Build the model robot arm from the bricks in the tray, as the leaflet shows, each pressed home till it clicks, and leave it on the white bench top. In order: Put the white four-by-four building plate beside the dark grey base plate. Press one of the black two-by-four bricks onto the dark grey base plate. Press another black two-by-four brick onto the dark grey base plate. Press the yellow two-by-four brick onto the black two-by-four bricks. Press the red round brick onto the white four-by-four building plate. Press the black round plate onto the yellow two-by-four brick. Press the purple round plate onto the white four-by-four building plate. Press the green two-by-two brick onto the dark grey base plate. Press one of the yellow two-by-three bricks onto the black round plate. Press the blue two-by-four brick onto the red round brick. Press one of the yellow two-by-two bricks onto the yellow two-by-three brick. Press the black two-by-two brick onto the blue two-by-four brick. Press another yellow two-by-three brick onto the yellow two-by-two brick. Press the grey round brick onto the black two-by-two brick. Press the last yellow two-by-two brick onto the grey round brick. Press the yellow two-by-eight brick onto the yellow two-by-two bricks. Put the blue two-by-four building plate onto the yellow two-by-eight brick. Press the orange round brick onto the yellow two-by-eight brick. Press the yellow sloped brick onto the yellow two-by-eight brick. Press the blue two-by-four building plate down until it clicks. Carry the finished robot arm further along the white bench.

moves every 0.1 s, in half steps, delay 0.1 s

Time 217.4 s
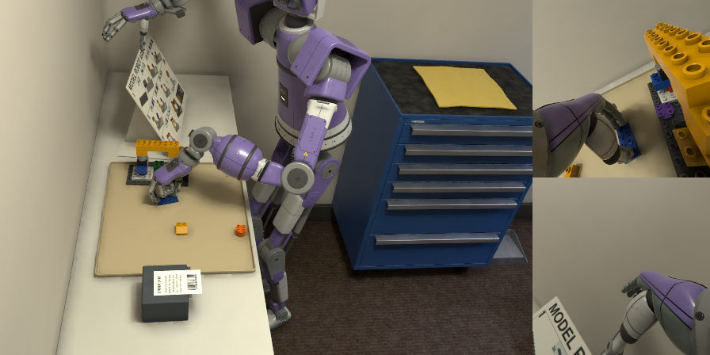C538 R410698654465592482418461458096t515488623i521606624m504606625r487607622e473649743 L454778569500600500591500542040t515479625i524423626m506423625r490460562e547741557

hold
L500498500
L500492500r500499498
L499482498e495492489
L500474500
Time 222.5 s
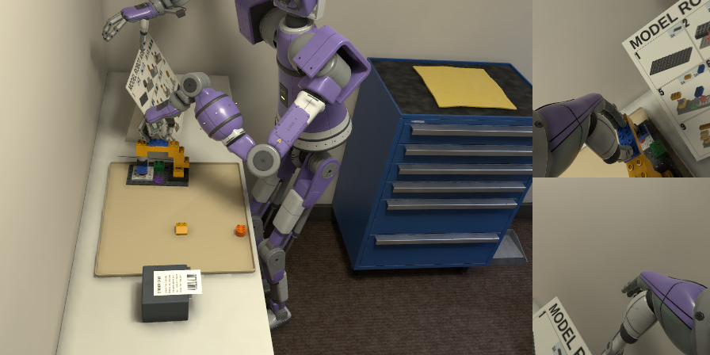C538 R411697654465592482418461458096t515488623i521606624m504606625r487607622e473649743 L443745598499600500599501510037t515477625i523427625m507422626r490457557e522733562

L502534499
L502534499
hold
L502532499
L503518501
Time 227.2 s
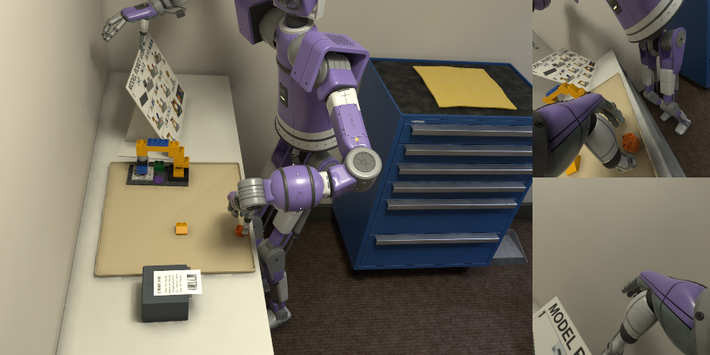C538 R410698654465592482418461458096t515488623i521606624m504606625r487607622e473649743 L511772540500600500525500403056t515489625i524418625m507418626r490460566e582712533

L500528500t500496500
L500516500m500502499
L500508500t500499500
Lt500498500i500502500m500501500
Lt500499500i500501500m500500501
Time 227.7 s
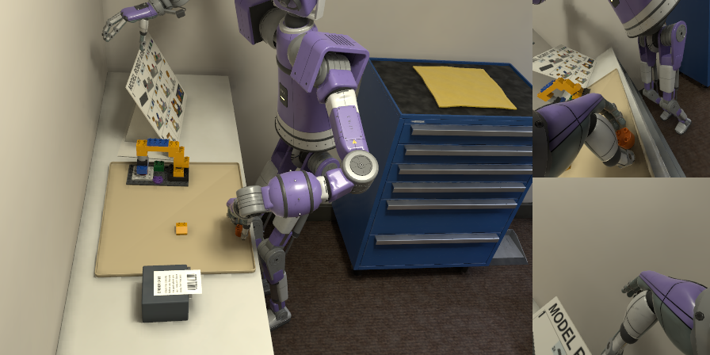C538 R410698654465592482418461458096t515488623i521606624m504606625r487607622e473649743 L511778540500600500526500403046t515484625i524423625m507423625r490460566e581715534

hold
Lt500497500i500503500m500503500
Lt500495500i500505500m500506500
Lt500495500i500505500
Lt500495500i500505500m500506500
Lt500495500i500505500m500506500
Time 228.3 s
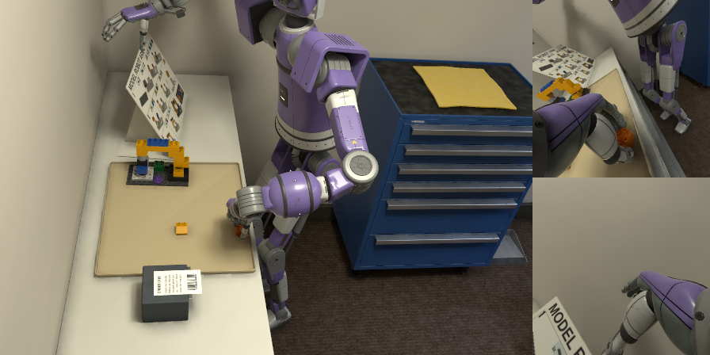C538 R410698654465592482418461458096t515488623i521606624m504606625r487607622e473649743 L511778540500600500526500403035t515479625i524429625m507429626r490460566e581715534

Lt500495500i500505500m500506500
Lt500495500i500505500m500506500
Lt499500500i500506500m500501500
Lt500495498i500502499m500503498
Lt500489497i499503498m499505497r500500498
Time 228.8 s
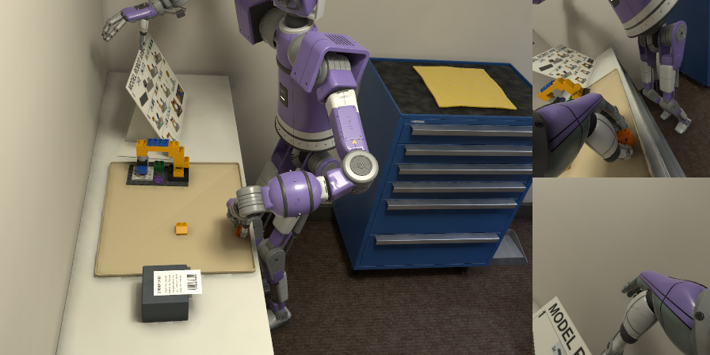C538 R410698654465592482418461458096t515488623i521606624m504606625r487607622e473649743 L511778540500600500526500403027t515477625i524435626m507434626r490460566e581715534

Lt502482495i499504498m499507497r500500497
Li499506498
Lt501485497r500500497
Lr500500497
hold
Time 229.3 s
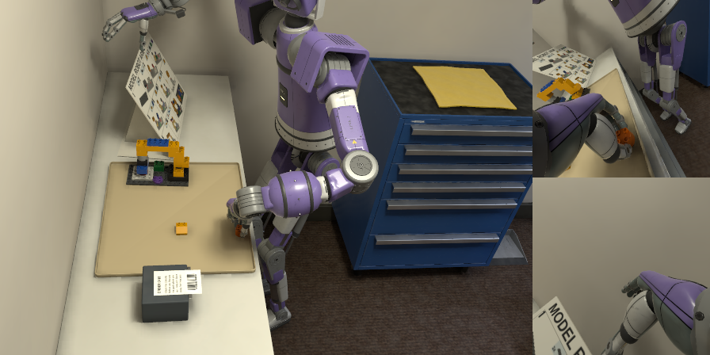C538 R410698654465592482418461458096t515488623i521606624m504606625r487607622e473649743 L511778540500600500526500403025t515474624i524434625m506434625r490460562e581715534

Lr500500497
hold
L498498501t501486496r500499497
L493484507500498500500
L485468517
L465458538r500499498
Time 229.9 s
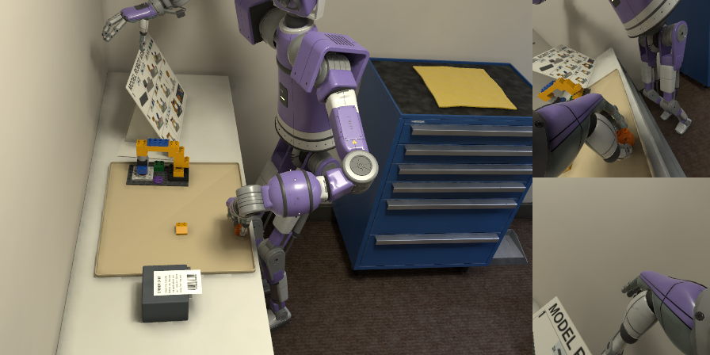C538 R410698654465592482418461458096t515488623i521606624m504606625r487607622e473649743 L510776540500600500526500403025t515474624i524434625m506434625r490459558e581714534

L447454558500498500500
L440456568
L436458570500498500500
L436458570500498500500
L439458570500498500500
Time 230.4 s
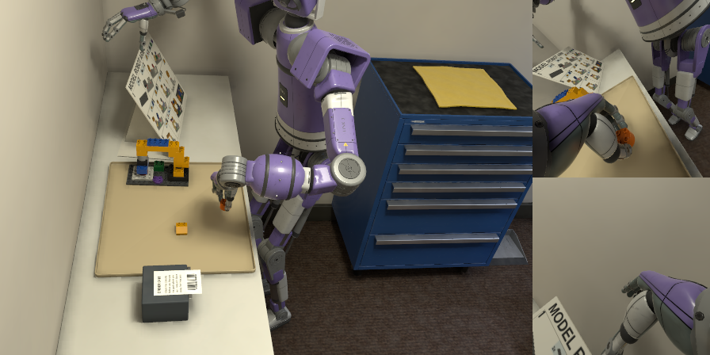C538 R410698654465592482418461458096t515488623i521606624m504606625r487607622e473649743 L496765555500600500528500404025t515474624i524434625m506434625r490458556e572718534

L440460568501496502500
L440460568
L438458569500498500500
L436458570500498500500
L438458569
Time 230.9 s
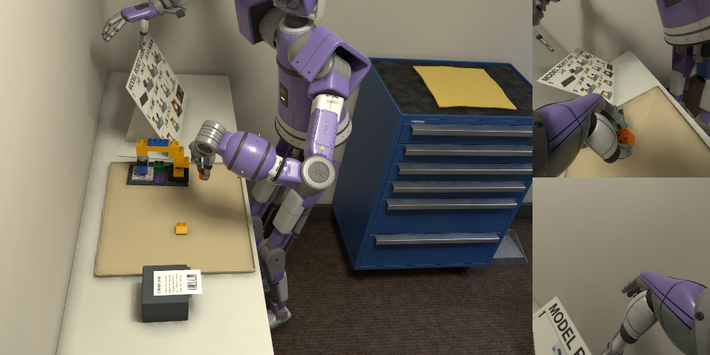C538 R410698654465592482418461458096t515488623i521606624m504606625r487607622e473649743 L479753574500600500530499405025t515474624i524434625m506434625r490458556e552724538

L440460568501498502500
L438460569501496502500
L440466568
L452480554500498500500
L465496538
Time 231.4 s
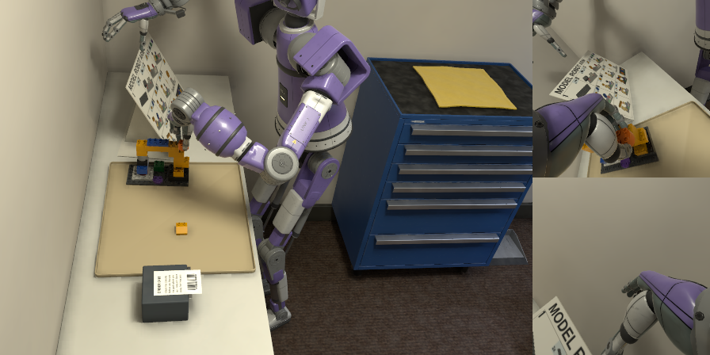C538 R410698654465592482418461458096t515488623i521606624m504606625r487607622e473649743 L462742593500600500532500405025t515474624i524434625m506434625r490458556e529723546

L481506522
L491510511
L497508502
L498504501
L500502500
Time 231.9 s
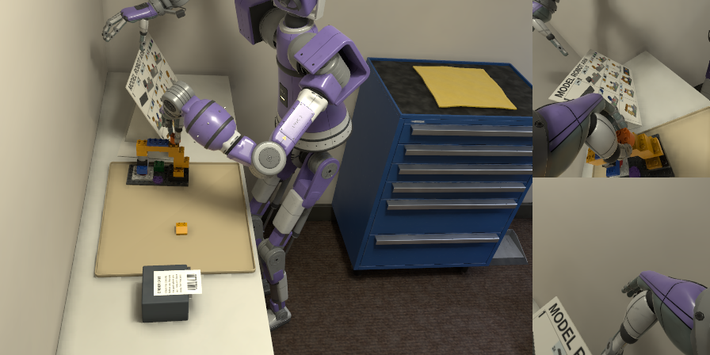C538 R410698654465592482418461458096t515488623i521606624m504606625r487607622e473649743 L456743599500600500533500405025t515474624i524434625m506434625r490458556e523723550

hold
hold
L497506499
L494512499500502500500
L496510501
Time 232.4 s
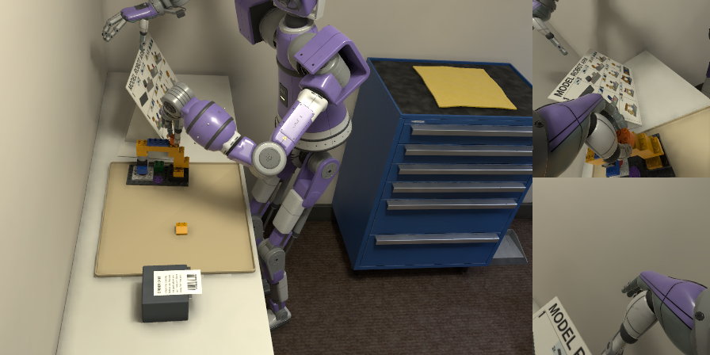C538 R410698654465592482418461458096t515488623i521606624m504606625r487607622e473649743 L456744599500600500532500405025t515474624i524434625m506434625r490458556e523724550

hold
L500502500
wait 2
L498502501500502500500
L497504499500504500500
hold
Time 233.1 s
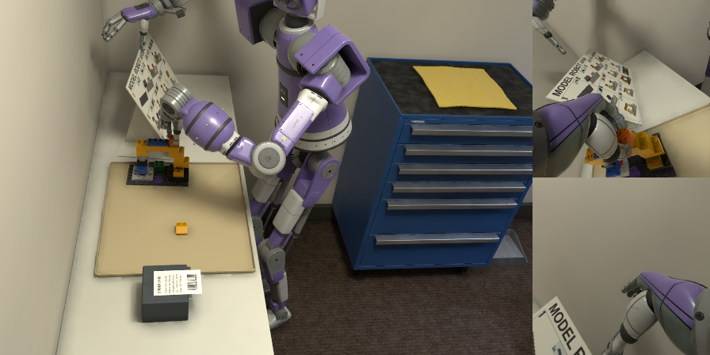C538 R410698654465592482418461458096t515488623i521606624m504606625r487607622e473649743 L455745599500600500531500405025t515474624i524434625m506434625r490458556e523724551

L500500500
Lt499486497i499508499r500499500
L500502500
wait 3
L500502500500502500500t501477493i498512496m500511496r500500501
L501504502500504500500t502466487i497517494m500516494
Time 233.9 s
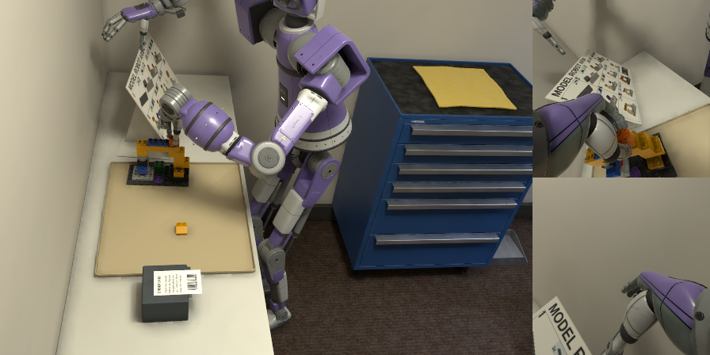C538 R410698654465592482418461458096t515488623i521606624m504606625r487607622e473649743 L455745599500600500530500405025t515474624i524434626m506435625r490457556e523724551

L501510502t502466486m500516493
L500516500t503464485i498518493m500517493
L500520500i498518494r500500499
L500520500t502465486
L500520500
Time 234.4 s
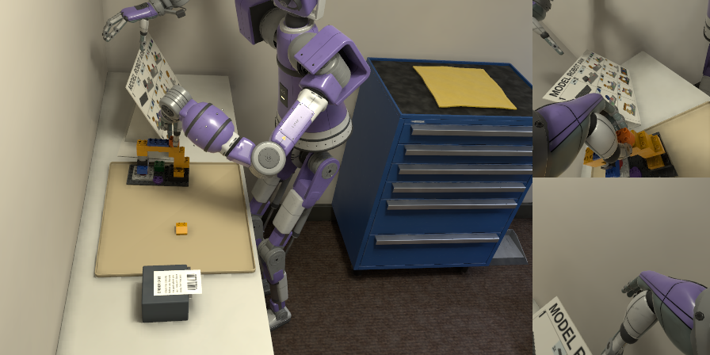C538 R411698654465592482418461458096t515488623i521606624m504606625r487607622e473649743 L455746599499600500529500404023t516474624i524435625m507436625r490457556e523724551

L500518500t503465485i498517494
L502510499
L502504499
L500502500
hold
hold
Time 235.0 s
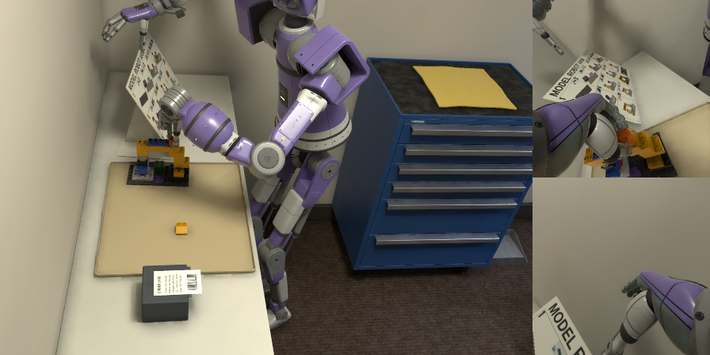C538 R410698654465592482418461458096t515488623i521606624m504606625r487607622e473649743 L455746599500600500529500404023t516474624i525435625m507435625r490457556e523724551

hold
Lt502473491i497513496m498513495
Lt500490498i499504499m499505499
L503502501t500501500i500499500m500499500
Lt500501500
L500502500t500501500i500498500m501498500
L500502500t500501500i500498500m501498500
Lt500505500i500494500m501494500r500501502
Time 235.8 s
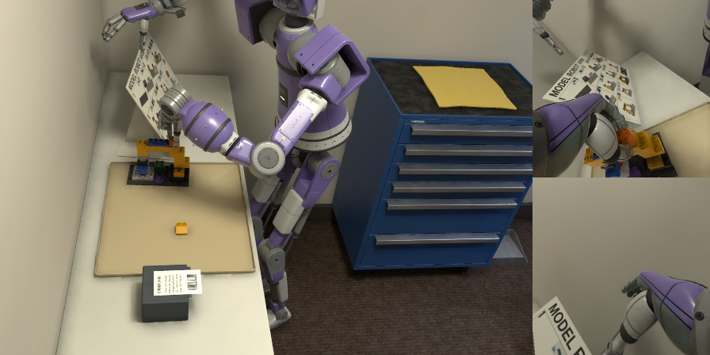C538 R410698654465592482418461458096t515488623i521606624m504606625r487607622e473649743 L455746599500600500529500404028t516476624i524433625m507434625r490457556e523724551

Lt499510500i500490500m500487500r500501505
Lt499507500i500492500r500503506
Lm499494500r500502507
Lt499500500i499499500m499500500r500501505
Lt500499500r500500504
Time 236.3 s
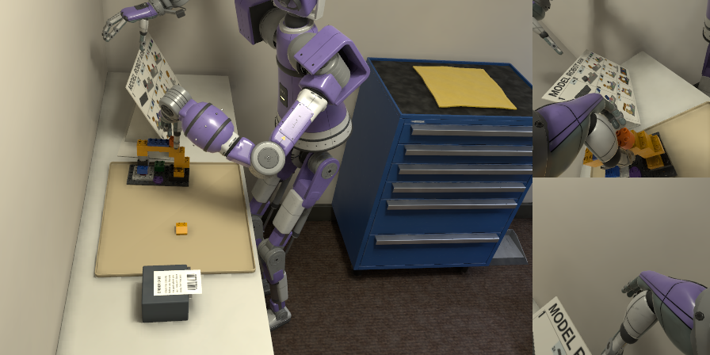C538 R410698654465592482418461458096t515488623i521606624m504606625r487607622e473649743 L455746599500600500529500404047t515484624i524423625m507421625r490460563e523724551

Lt500499500
hold
L500498500
L500494500
L501488497
L503476491500494500500
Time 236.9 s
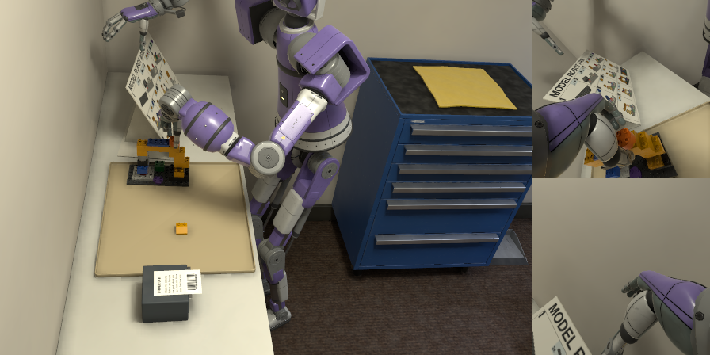C538 R410698654465592482418461458096t515488623i521606624m504606625r487607622e473649743 L455745599500600500529500404045t515483624i524423625m506423625r490460566e523724551

L504468481500486500500
L507474464500476500500
L510488450500468500500
L512502446500464500500
L513512445500464500500
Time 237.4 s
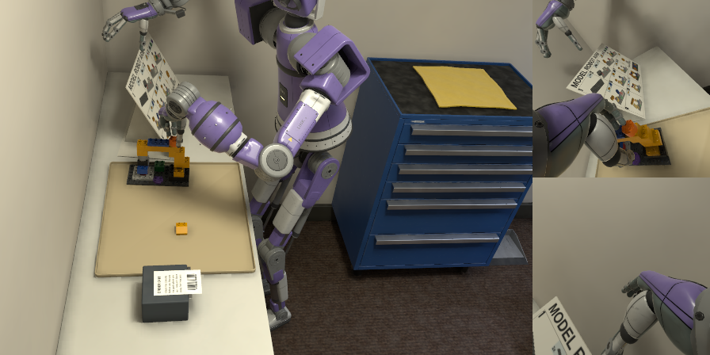C538 R410698654465592482418461458096t515488623i521606624m504606625r487607622e473649743 L457740590500600500548500412045t515483624i524423625m506423625r490460566e527722546

L512522446500464500500
L511530444500464500500
L512534443500464500500
L512534446500464500500
L512536443500464500500
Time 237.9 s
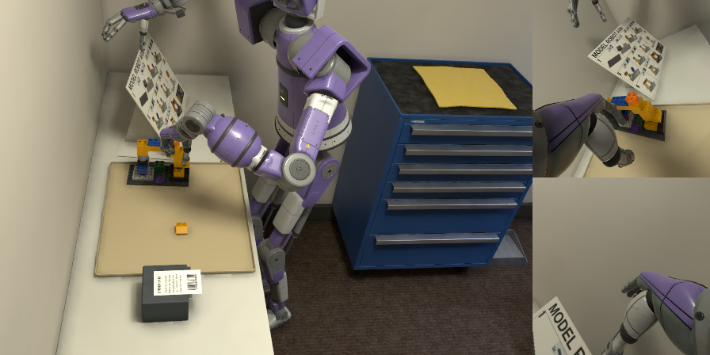C538 R410698654465592482418461458096t515488623i521606624m504606625r487607622e473649743 L461747575500600500575500434045t515483624i524423625m506423625r490460566e542725541

L511534444500464500500
L512534446500464500500
L512534446500464500500
L512534446498464501500
L513534445497464499500
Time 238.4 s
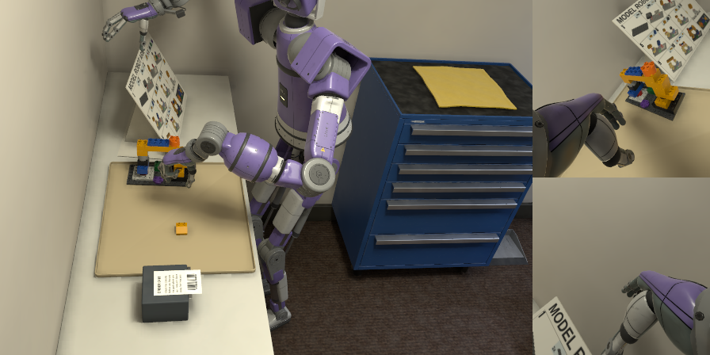C538 R410698654465592482418461458096t515488623i521606624m504606625r487607622e473649743 L464756559500600501593500464045t515483624i524423625m506423625r490460566e555726539

L512534446499464498500
L510534447500464500500
L512536443500464500500
L511532449498466501500
L510532457498472501500
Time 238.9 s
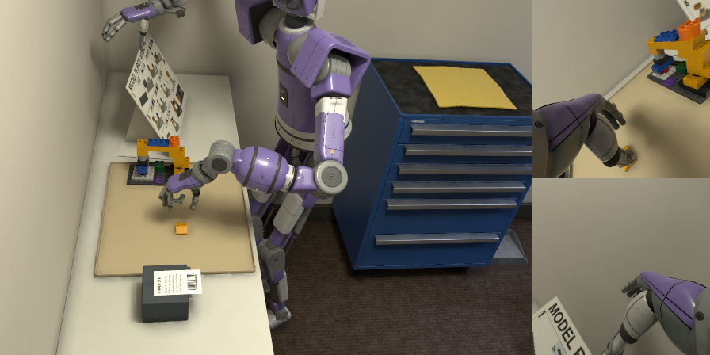C538 R410698654465592482418461458096t515488623i521606624m504606625r487607622e473649743 L467766544500600501600500498045t515483624i524423625m506423625r490460566e564728540

L507530471500480500500
L503526483500488500500
L500518493
L501508497
hold
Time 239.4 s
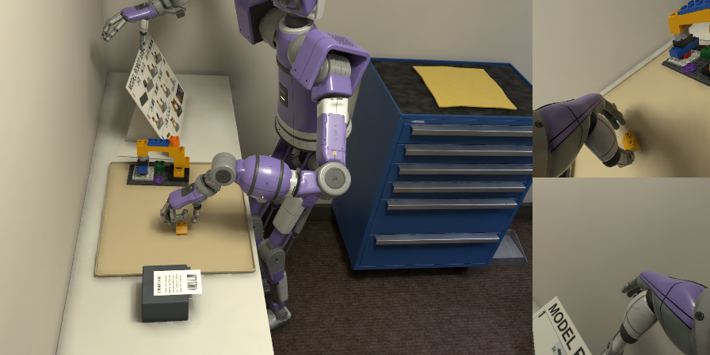C538 R410698654465592482418461458096t515488623i521606624m504606625r487607622e473649743 L469772538500600500599500511045t515483624i524423625m506423625r490460566e567730542

hold
L500518500499494498500
L501534502499490498500
L501532502
L500522500
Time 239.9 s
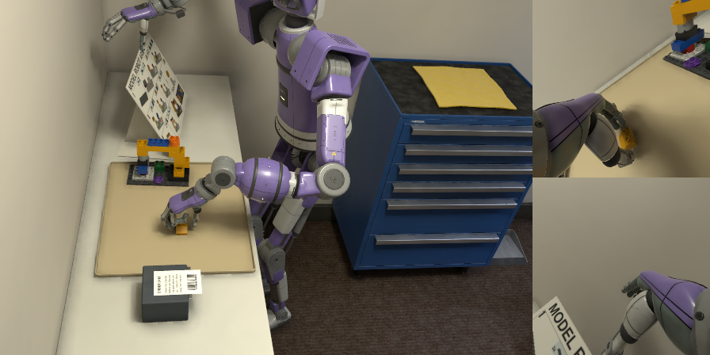C538 R410698654465592482418461458096t515488623i521606624m504606625r487607622e473649743 L469777538500600500599500515045t515483624i524423625m506423625r490460566e567732543

L500512500
L500506500
hold
L500502500
hold
hold
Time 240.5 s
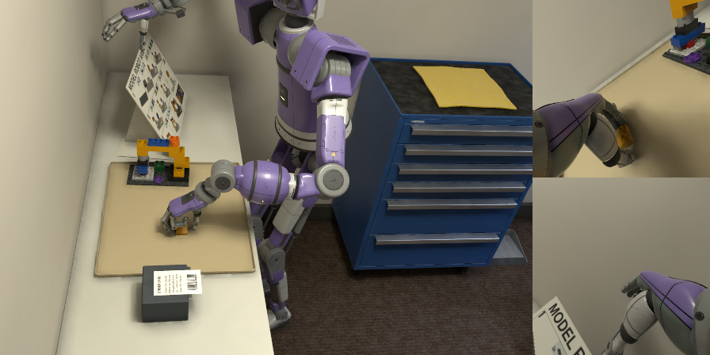C538 R410698654465592482418461458096t515488623i521606624m504606625r487607622e473649743 L469779538500600500599500515045t515483624i524423625m506423625r490460566e567733544

Lt500497500i500503500m500503500
Lt500495500i500505500m500505500
Li500505500m500505500
Lt500495500i500505500m500505500
Lt500496500i500505500m500505500
Lt500496500i500505500m500505500
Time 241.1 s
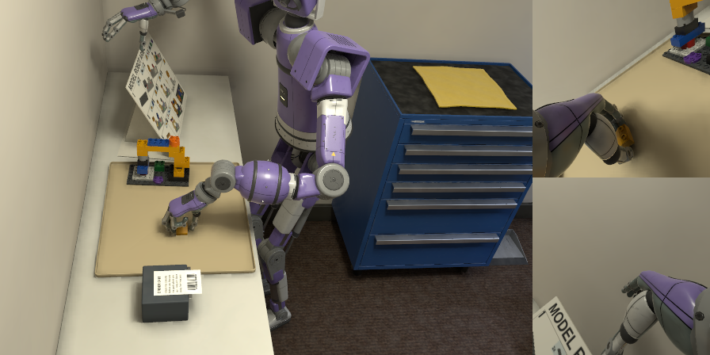C538 R410698654465592482418461458096t515488623i521606624m504606625r487607622e473649743 L469779538500600500599500515034t515478624i524429625m506429625r490460566e567733544

Lt500496500i500505500m500505500
Lt499500500i500505500m500505500
Lt500495499i500502499m500502499
Lt501488497i499503498m500503498r500500497
Lt502482495i499504498m500504497
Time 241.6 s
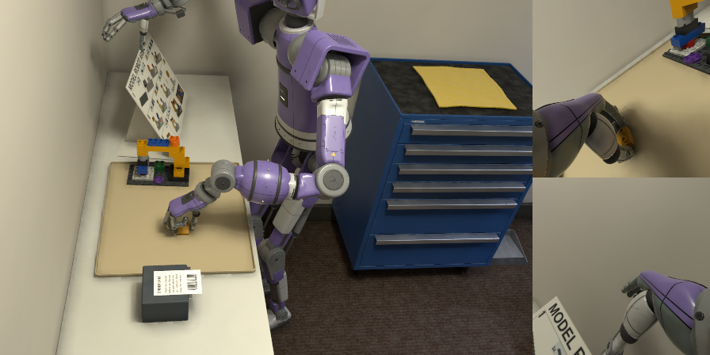C538 R410698654465592482418461458096t515488623i521606624m504606625r487607622e473649743 L469779538500600500599500515029t515477625i524434625m506433625r490460566e567733544

Lt501485496i499506499m500506498r500500497
Li499508499r500500497
Lm499508498
Lr500500497
L498496501
